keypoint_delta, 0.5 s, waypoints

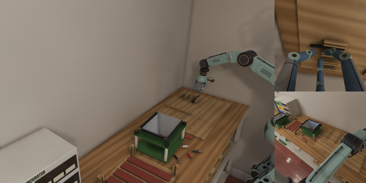R 564 822 1748, -4 100 5, -85 -1 -52, 27, tips 0 -22 146, 19 10 146, -18 11 147. Base. Camera 1739, 1 44 90, 100 -2 0

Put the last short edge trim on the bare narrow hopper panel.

R514530525503501495489499501t500500500i500500500m500500500 B500500500
